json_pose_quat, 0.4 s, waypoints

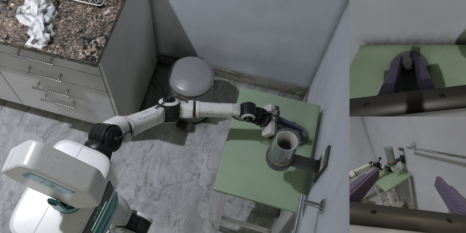R 359 -218 442, 54 81 -21, 76 -58 -28, 128. L 638 667 33, 77 24 -59, 30 -95 0, 27. Base. Camera 563 -213 1782, -21 39 -90, 91 40 -4
{"right": {"position": [0.359, -0.218, 0.442], "rotation": [0.372, -0.731, -0.265, -0.506], "gripper": 0.128}, "left": {"position": [0.638, 0.667, 0.033], "rotation": [0.069, -0.880, -0.137, -0.450], "gripper": 0.027}, "base": [0.000, 0.000, 0.000]}

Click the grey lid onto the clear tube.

{"left": {"position": [0.637, 0.666, 0.048], "gripper": 0.018}}
